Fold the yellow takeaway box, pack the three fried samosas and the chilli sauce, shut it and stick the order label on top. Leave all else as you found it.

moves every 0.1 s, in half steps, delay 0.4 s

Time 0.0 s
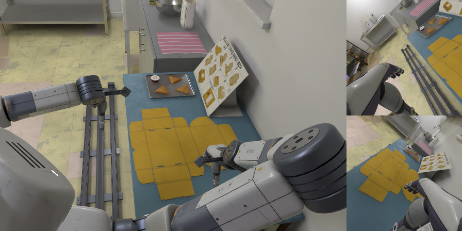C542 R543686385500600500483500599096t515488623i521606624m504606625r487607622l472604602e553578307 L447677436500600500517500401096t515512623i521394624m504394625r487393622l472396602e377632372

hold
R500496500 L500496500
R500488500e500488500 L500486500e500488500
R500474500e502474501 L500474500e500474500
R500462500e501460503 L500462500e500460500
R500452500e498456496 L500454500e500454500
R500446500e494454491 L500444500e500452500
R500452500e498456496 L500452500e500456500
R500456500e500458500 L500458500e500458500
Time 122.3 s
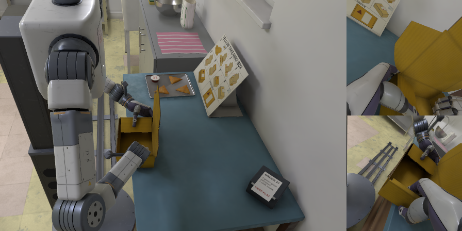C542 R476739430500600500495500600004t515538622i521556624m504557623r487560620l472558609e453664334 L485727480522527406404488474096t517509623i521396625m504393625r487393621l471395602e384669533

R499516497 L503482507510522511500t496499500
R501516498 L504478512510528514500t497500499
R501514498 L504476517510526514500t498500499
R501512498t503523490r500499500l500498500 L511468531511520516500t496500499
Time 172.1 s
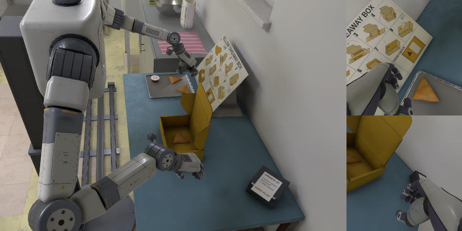C542 R527710400512599507588486546028t515525624i521568625m504569625r487569621l473571609e441658327 L537720574500600501406500535030t516484607i516422608m506456574r490460566l478461560e438646576

L499586497500498500500
L500562500
L500538500
L500518500
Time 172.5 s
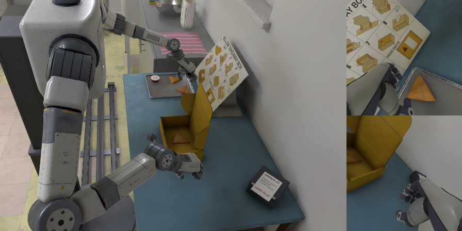C542 R527710400512599507588486546028t515525624i521568625m504569625r487569621l473571609e441658327 L537735573500600500406500534030t516484607i516422608m506456574r490460566l478461560e442653570

hold
hold
hold
Lt500496499i500505500
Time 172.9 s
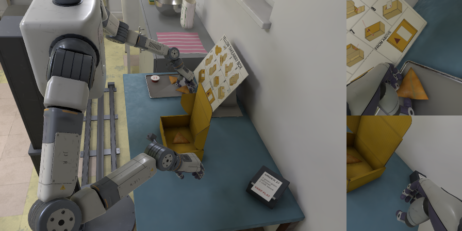C542 R526710400512599507588486546028t515525624i521568625m504569625r487569621l473571609e441658327 L537743573501600500406501534030t516484607i516422607m506456574r490460566l478461560e445658565

L500506500
Lt501495499
L497504501t501496500i501505500
Li501505500
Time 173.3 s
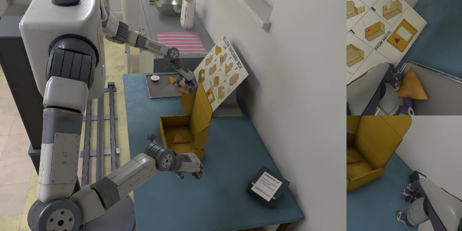C542 R526710400512599507588486546028t515525624i521568625m504569625r487569621l473571609e441658327 L537743573501600500406501534029t516484607i516422607m506456574r490460566l478461560e445658565

Lt500500501i500500501
Lt500499499i500502499m500500499l500500499
Lt500498499i500503499m500500497r500500498l500500498
L500504500t500496499i501505499r500500497l501500497
